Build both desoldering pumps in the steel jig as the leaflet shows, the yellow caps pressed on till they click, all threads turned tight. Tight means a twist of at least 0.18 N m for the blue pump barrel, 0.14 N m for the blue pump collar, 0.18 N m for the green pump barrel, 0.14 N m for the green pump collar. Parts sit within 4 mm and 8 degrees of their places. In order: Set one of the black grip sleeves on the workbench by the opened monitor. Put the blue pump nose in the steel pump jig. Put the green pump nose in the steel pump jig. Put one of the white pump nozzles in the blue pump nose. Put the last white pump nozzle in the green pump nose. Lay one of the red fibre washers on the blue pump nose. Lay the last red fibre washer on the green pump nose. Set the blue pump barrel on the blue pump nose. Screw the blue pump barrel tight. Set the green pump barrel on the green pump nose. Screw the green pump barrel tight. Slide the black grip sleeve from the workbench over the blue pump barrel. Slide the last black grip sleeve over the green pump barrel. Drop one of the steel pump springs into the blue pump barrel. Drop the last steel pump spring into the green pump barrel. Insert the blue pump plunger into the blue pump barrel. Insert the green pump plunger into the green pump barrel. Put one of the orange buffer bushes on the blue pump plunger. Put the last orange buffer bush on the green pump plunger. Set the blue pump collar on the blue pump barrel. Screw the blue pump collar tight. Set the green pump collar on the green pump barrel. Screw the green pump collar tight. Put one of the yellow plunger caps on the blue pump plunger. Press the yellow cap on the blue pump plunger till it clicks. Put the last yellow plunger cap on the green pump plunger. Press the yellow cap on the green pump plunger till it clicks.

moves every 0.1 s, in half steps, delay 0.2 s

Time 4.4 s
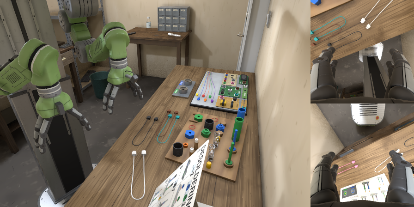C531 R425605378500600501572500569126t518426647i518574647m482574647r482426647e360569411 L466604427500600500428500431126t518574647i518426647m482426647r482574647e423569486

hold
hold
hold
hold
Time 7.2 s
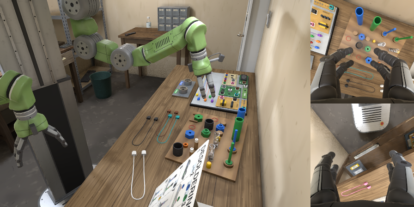C531 R397628388500600500578500562126t518426647i518574647m482574647r482426647e333585427 L556602445531595499497500400050t518534647i518468647m482468647r482532647e469572468

L519498510
L504498503501498497500
hold
hold
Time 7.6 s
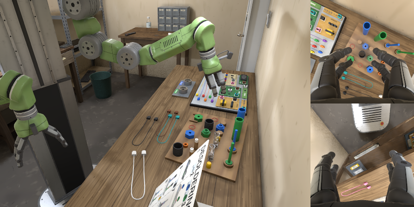C531 R397628388500600500578500562126t518426647i518574647m482574647r482426647e333585427 L562602448534594501503500400050t518533647i518467647m482467647r482533647e472571468

hold
hold
R496500500 L497498502
L496496500
L496496500
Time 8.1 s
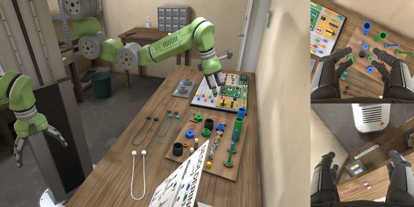C531 R397628388500600500578500562126t518426647i518574647m482574647r482426647e333585427 L562602448534594501503500400050t518533647i518467647m482467647r482533647e472571468

hold
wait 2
R498502501 L498502501
R498512501e501510497 L498512501e500514500
R498528501e502526499 L497526502e500530500
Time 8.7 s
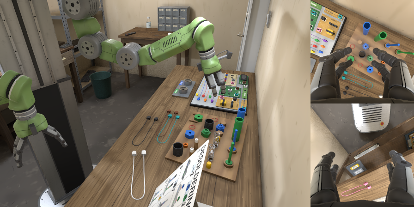C531 R396628388500600500578500562126t518426647i518574647m482574647r482426647e333586427 L562602448534594501503500400050t518533647i518467647m482467647r482533647e472571468

R498542501e502542499 L496540500e500544500
R498550501e500550500 L497550499e500550500
R498558501e500554500 L499556498e498552501
R498554501e500550500 L498552501e498550501
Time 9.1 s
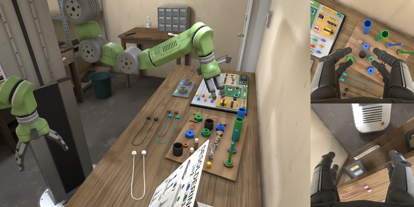C531 R396635388500600500578500562126t518426647i518574647m482574647r482426647e333594427 L562609448534594501503500400050t518533647i518467647m482467647r482533647e471580468

R497548499e500546500 L497546502e498548501
R497542499e502544499 L498542501e500546500
R498544501e502546499 L497542499e500546500
R498542501e501544497 L497540499e500544500
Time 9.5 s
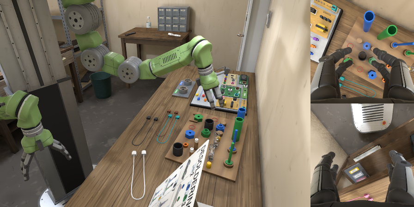C531 R396648388500600500578500562126t518426647i518574647m482574647r482426647e333604427 L562622448534594501503500400050t518533647i518467647m482467647r482533647e471590468

R497542499e502544499 L497540499e500542500
R497534499e502540499 L498534501e502538499
R498522501e501528497 L498522501e502530499
Re501514497
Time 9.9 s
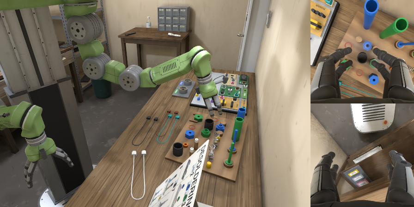C531 R396656388500600500578500562126t518426647i518574647m482574647r482426647e333614427 L562630448534594501503500400050t518533647i518467647m482467647r482533647e471599468

hold
hold
L497516499
L499534498
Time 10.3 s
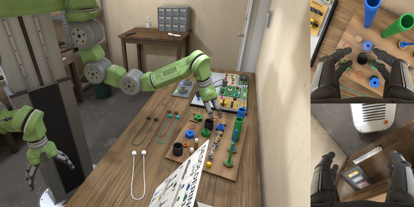C531 R396658388500600500578500562126t518426647i518574647m482574647r482426647e333615427 L562632448534594501503500400050t518533647i518467647m482467647r482533647e472601468

L499542498
L500540500
L498532501
L497520502
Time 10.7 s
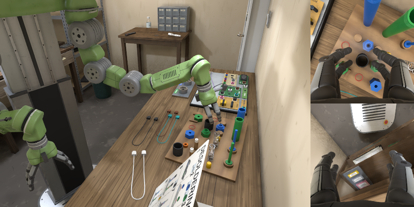C531 R396658388500600500578500562126t518426647i518574647m482574647r482426647e333615427 L562639447534594501503500400050t518533647i518467647m482467647r482533647e471604468

L496508500
hold
hold
L500498500
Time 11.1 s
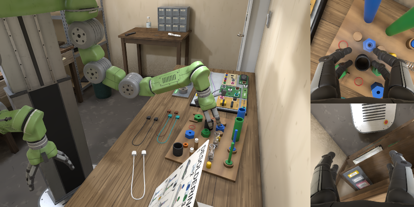C531 R396658388500600500578500562126t518426647i518574647m482574647r482426647e333615427 L562643447534594501503500400050t518533647i518467647m482467647r482533647e470606469

hold
L498498501t500497500i500503500m500503500r500497500
Lt500492500i500505500m500505500r500495500
Lt500495500i500505500m500505500r500495500
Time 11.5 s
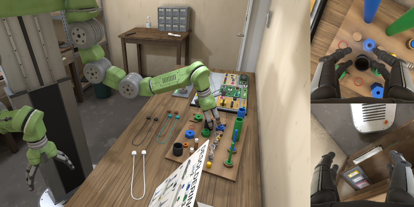C531 R396658388500600500578500562126t518426647i518574647m482574647r482426647e333615427 L562643447534594501503500400047t518532647i518468647m482468647r482532647e470606469

Lt500495500i500506500m500506500r500494500
Lt500496500i500506500m500506500r500494500
Lt500499499i500502499m500502499r500498499
Lt500495499i500507498m500508498r500492498
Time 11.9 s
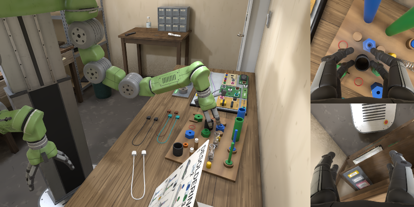C531 R396658388500600500578500562126t518426647i518574647m482574647r482426647e333615427 L562643447534594501503500400035t518525647i518474647m482473647r482527647e470606469

Lt500490497i500514495m500516495r500484495
Lt500485495i500521492m500524492r500476492
Li500517494
L498496501t500508503i500490504m500502500r500498500
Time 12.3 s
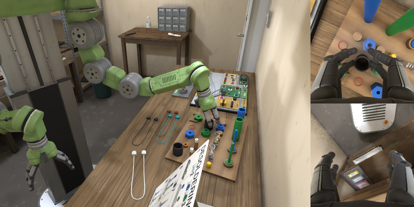C531 R396658388500600500578500562126t518426647i518574647m482574647r482426647e333615427 L562643447534594501503500400012t518515644i518487642m482475646r482525646e470606469

L498482501
L496464505m500503500r500497500
L490448519499496498500m500505500r500495500
L482440538500494500500
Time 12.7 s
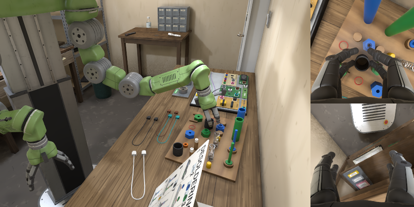C531 R396658388500600500578500562126t518426647i518574647m482574647r482426647e333615427 L562639448534594501503500400026t518522646i518480646m482474647r482526647e470605469

L472448564500490500500m500506499r500494499
L464462587500488500500
L458476601501486502500m500507498r500493498
L457486604501486502500r500492498
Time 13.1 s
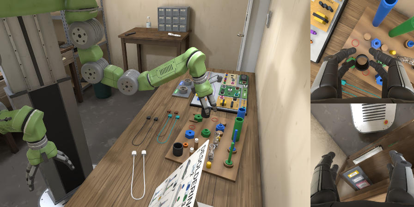C531 R396658388500600500578500562126t518426647i518574647m482574647r482426647e333615427 L557629460535594503509499400029t518523647i518478646m482474648r482526648e466603473

L457500604501486502500m500508498
L456512602501486502500r500492498
L454520603501486502500r500491497
L457526600501486502500m500509497
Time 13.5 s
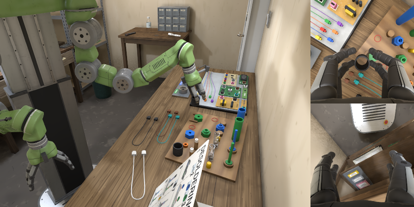C531 R396658388500600500578500562126t518426647i518574647m482574647r482426647e333615427 L548629483534594506519499402029t518523647i518478646m482474647r482526647e458606481

L465538586502488499500m500510497r500490497
L473548566502490499500
L482550538m500511497
L492544514501496502500r500489497
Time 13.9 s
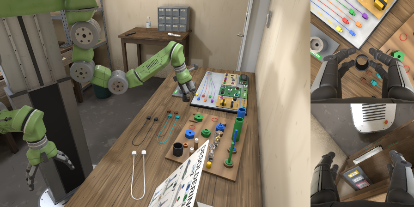C531 R396658388500600500578500562126t518426647i518574647m482574647r482426647e333615427 L540638502534594509528499404029t518523647i518478646m482475647r482525647e450611486

L497526504
Lm500512496r500488497
hold
L497498499m500513496
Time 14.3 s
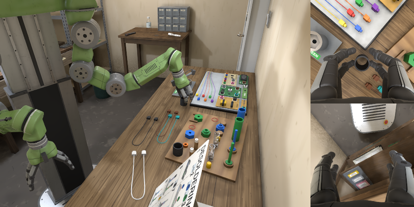C531 R396658388500600500578500562126t518426647i518574647m482574647r482426647e333615427 L539643503533594510529500404029t518523647i518478646m482475647r482525647e448613486

L497500499r500487497
L500506500501500497500
L500512500500500496500m500513496r500486496
L500514500m500514496
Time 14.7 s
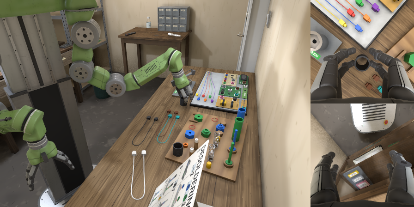C531 R396658388500600500578500562126t518426647i518574647m482574647r482426647e333615427 L540643503533594510529500404029t518523647i518478646m482475647r482525647e448613486

L498510501r500485496
hold
Lm500515496
Lr500484495
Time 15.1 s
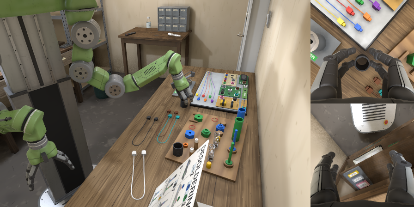C531 R396658388500600500578500562126t518426647i518574647m482574647r482426647e333615427 L540646503534593510529499404029t518523647i518478646m482475647r482525647e447615486

Lm500516496
Lt500503500i500496501m500513497r500487496
Lt500509500i500491500m500506497r500493496
Lt500514500i500486500m500499498r500500497
Lt500512500i500487500m500496498r500504498
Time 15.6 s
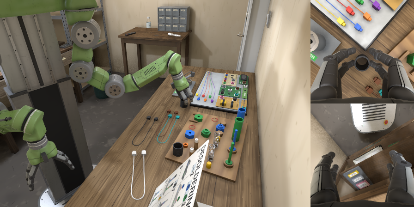C531 R396658388500600500578500562126t518426647i518574647m482574647r482426647e333615427 L540646503535593510529499404033t518525647i518476647m482475647r482525647e447615486

Li500492500m500495499r500506499
Lm500493500r500507500
Lm500492501r500509502
Lm500493501r500507502
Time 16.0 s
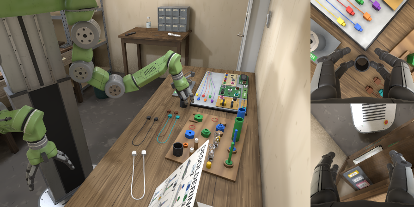C531 R396658388500600500578500562126t518426647i518574647m482574647r482426647e333615427 L540646503535593510529499404059t518538647i518463647m482470645r482529645e447615486

Lm500495501r500505501
hold
hold
L499478498t500497500i500503500m500503500r500497500
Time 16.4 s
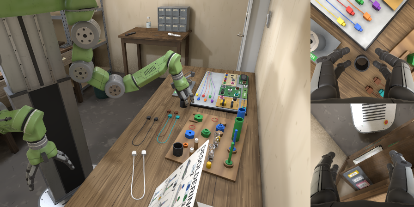C531 R396658388500600500578500562126t518426647i518574647m482574647r482426647e333615427 L540646503534593510529499404060t518538647i518462647m482462646r482537646e447615486

L503456494500498500500t500495500i500505500m500505500r500495500
L510442481500492500500t500495500i500505500
L518438462500484500500t500499500i500501500m500501500r500499500
L530454442500476500500t500490498i500514497m500514497r500486497
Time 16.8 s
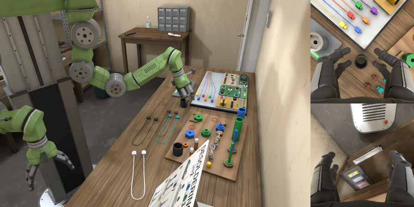C531 R396658388500600500578500562126t518426647i518574647m482574647r482426647e333615427 L541638501534593511532499405052t518534647i518466647m482466646r482534646e450612485

L540474427498470501500t500498500i500502500m500502500r500498500
L545490420498466501500t500492498i500511498m500511498r500490498
L547498416500466500500t500503501i500496502m500496502r500505502
L546502417500466500500i500496501m500496501r500504501
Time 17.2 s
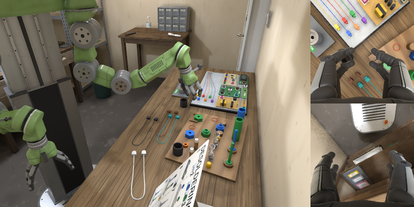C531 R396658388500600500578500562126t518426647i518574647m482574647r482426647e333615427 L549632487531594517551499414040t518529646i518473646m482473646r482527645e460607480

L544500418500466500500
L546500417500466500500
L546500417499466498500
L546500417497464499500
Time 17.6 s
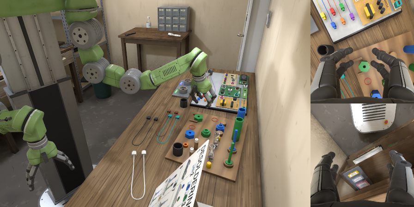C531 R396658388500600500578500562126t518426647i518574647m482574647r482426647e333615427 L559633469524594525572501430046t518531647i518469647m482469647r482531646e474600470

L545502420497466499500
L540502427499470498500
L532502439499474498500
L522508458499482498500
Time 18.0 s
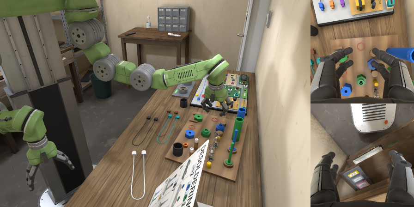C531 R396658388500600500578500562126t518426647i518574647m482574647r482426647e333615427 L570634450516594531588501453046t518531647i518469647m482469647r482531646e487590459

L511514478497490499500
L503512494
hold
hold
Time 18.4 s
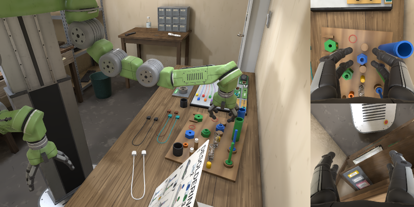C531 R396658388500600500578500562126t518426647i518574647m482574647r482426647e333615427 L572636446513594532591501459046t518531647i518469647m482469647r482531646e493585455

hold
L497516502
L497534502
L497544502
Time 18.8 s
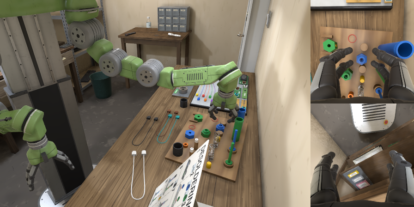C531 R396658388500600500578500562126t518426647i518574647m482574647r482426647e333615427 L572637446514594531591500459046t518531647i518469647m482469647r482531646e492586455

L498540501
L497530499
L497518499
L496508500
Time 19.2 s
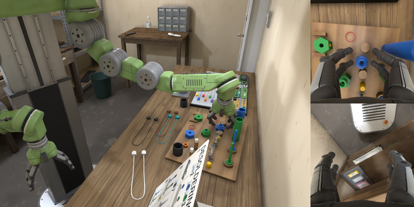C531 R396658388500600500578500562126t518426647i518574647m482574647r482426647e333615427 L572646446513594531591501459046t518531647i518469647m482469647r482531646e492589455

hold
L498496501
hold
Lt500497500i500503500m500503500r500498500
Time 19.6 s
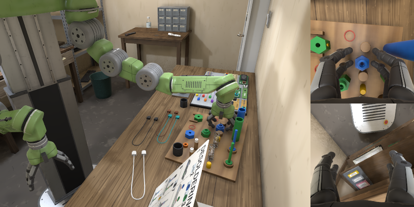C531 R396658388500600500578500562126t518426647i518574647m482574647r482426647e333615427 L572647446514594531591500459046t518531647i518469647m482469647r482531646e492590456

Lt500495500i500505500m500508500r500492500
Lt500495500i500505500m500510500r500490500
Lt500495500i500505500m500505500r500496500
Lt500495500i500505500m500501500
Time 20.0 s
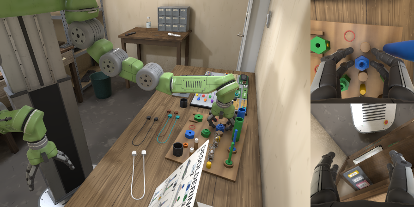C531 R396658388500600500578500562126t518426647i518574647m482574647r482426647e333615427 L572647446514594531591500459037t518526647i518473647m482475647r482525647e492589456

Lt500498500i500502500m500501500r500499500
Lt500497499i500505498m500507498r500493498
Lt500493497i500511496m500514496r500486496
Lt500488496i500518494m500521493r500479493
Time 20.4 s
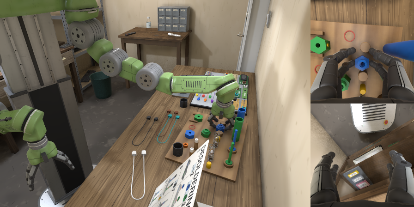C531 R396658388500600500578500562126t518426647i518574647m482574647r482426647e333615427 L572647446514594531591500459027t518522646i518478646m482476647r482525646e492589456

Lt500490496m500521492r500479493
L498496501t500495498i500508497
L498482501t500509504i500488505m500502500r500497501
L496464505
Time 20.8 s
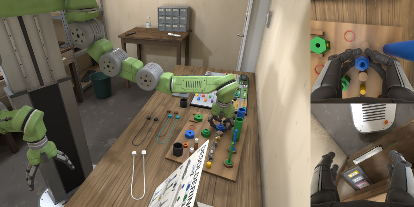C531 R396658388500600500578500562126t518426647i518574647m482574647r482426647e333615427 L572647446514594531591500459002t518511642i518494641m482477646r482524646e492589456

L493444516499502498500m500503500r500495500
L490436535502504499500t500502501m500504500r500494499
L485446563500508500500m500505500r500493499
L482464588500510500500i500499500m500506499r500493498
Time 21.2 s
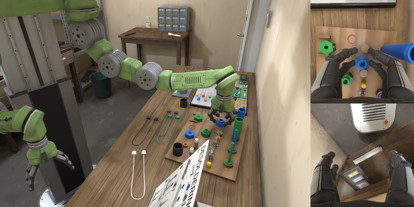C531 R396658388500600500578500562126t518426647i518574647m482574647r482426647e333615427 L571637450515594531591499457025t518521647i518480646m482476647r482524648e490589458

L481478605501512502500m500507498r500493498
L479486610501512502500m500508498r500493498
L477492611501512502500r500492498
L477496611503512501500m500509498
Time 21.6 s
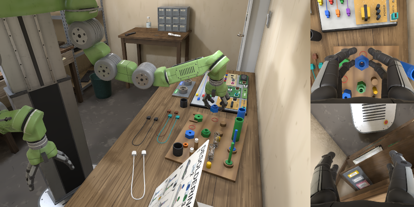C531 R396658388500600500578500562126t518426647i518574647m482574647r482426647e333615427 L568632471518594529586499450025t518521647i518479646m482476648r482524648e484594469

L477496611503514501500m500510497r500491497
L477498611500514500500
L477498611500512500500m500511497r500490497
L477498611502512499500m500511497
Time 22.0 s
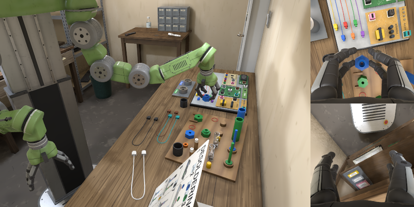C531 R396658388500600500578500562126t518426647i518574647m482574647r482426647e333615427 L563631498521594527580499440025t518521647i518479646m482476647r482524647e478599480

L477496611502512499500m500512496r500489497
L477498611501512502500
L478498608501512502500m500512496r500488496
L478498608502514499500m500513496
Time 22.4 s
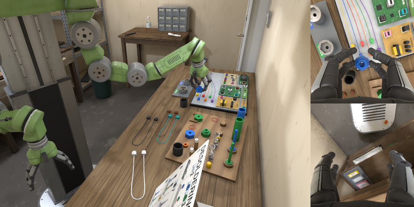C531 R396658388500600500578500562126t518426647i518574647m482574647r482426647e333615427 L559631522523594525574500433025t518521647i518479646m482476647r482524647e474601491

L477498611502514499500r500487496
L477500611500512500500m500514496
L476500609500512500500r500486496
L477502607502512499500m500515495
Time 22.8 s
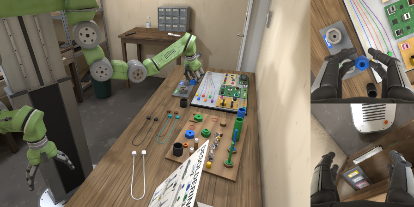C531 R396658388500600500578500562126t518426647i518574647m482574647r482426647e333615427 L555632543525594523568500427025t518521647i518479646m482476647r482524647e473600501

L480506596502512499500r500485495
L483512576500510500500
L490520547m500516495r500484495
L494530522502502499500
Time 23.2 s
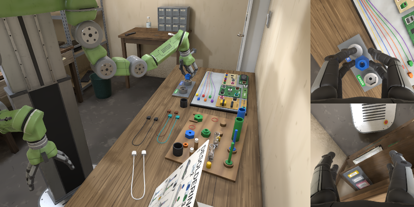C531 R396658389500600500578500562126t518426647i518574647m482574647r482426647e333615427 L551634563527594520561500421025t518521647i518479646m482477647r482524647e472598511

L497522506m500517495r500483495
hold
Lm500517494
Lm500518494r500482494
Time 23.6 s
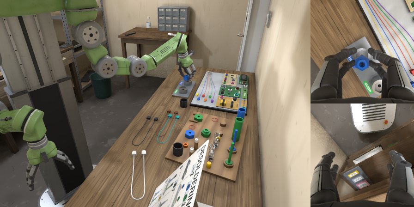C531 R396658388500600500578500562126t518426647i518574647m482574647r482426647e333615427 L551638566527594521560500420025t518521647i518479646m482477647r482523647e471599513

hold
Lm500519494r500481494
L502498503
L510500510500498500500r500480494
L511504512m500520493r500480493
L507508508
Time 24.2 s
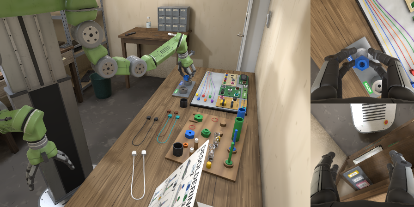C531 R396658388500600500578500562126t518426647i518574647m482574647r482426647e333615427 L551638567527594521561500420025t518521647i518479646m482477647r482523647e472599513

L502508503r500479493
Lm500521493
hold
R497500499 Lm500522492r500478492
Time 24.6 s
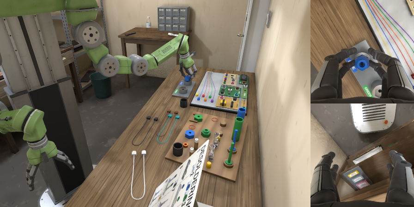C531 R396658388500600500578500562126t518426647i518574647m482574647r482426647e333615427 L553640569527594521561500421025t518521647i518479646m482477647r482523647e473598514

hold
L499500498r500477492
L499502498m500523492
L497504499
L497506499
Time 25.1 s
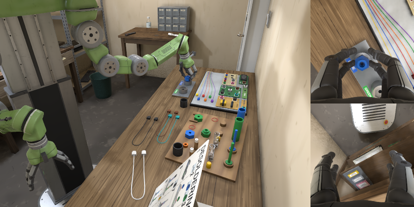C531 R396658389500600500578500562126t518426647i518574647m482574647r482426647e333615427 L553640568527594521561500421025t518521647i518479646m482477647r482523647e473599514

L497504499m500524491r500476491
hold
Lm500525491r500475491
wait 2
Lt500506500i500494500m500520492r500480492
Lt500511500i500488500m500513494r500487493
L499500498t500513500i500486500m500508495r500492494
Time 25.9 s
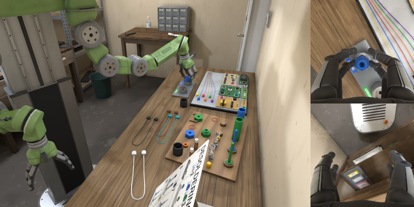C531 R396658388500600500578500562126t518426647i518574647m482574647r482426647e333615427 L553641568527594521561500421027t518522647i518478646m482477647r482523647e473599514

Lm500506495r500494495
Li500495500m500504497r500496497
Lm500503498r500498499
Lm500501499r500499500
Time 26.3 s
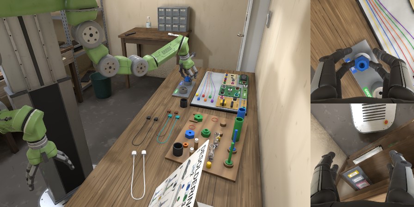C531 R396658389500600500578500562126t518426647i518574647m482574647r482426647e333615427 L553642568527594521561500421053t518534647i518465646m482476644r482524644e473599514

Lm500499500r500502501
Lm500497501r500503501
Lm500495501r500505501
Lm500493502r500507502
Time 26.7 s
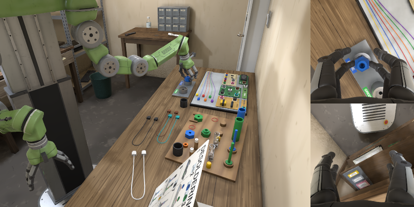C531 R396658388500600500578500562126t518426647i518574647m482574647r482426647e333615427 L553642568527594521561500421053t518535647i518465647m482475644r482526644e473599514

Lm500493502r500507502
Lm500494502r500506501
hold
Lm500498500
